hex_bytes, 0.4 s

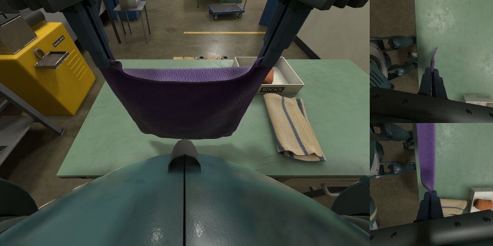R 131 116 212, -1 100 0, -21 0 98, 3. L -128 118 212, 0 100 0, 21 1 98, 4. Base. Head 0 54. Camera 1266, 0 81 58, 100 0 0

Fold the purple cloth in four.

800800800800800800FFF800800800800800800FFF800800800800800
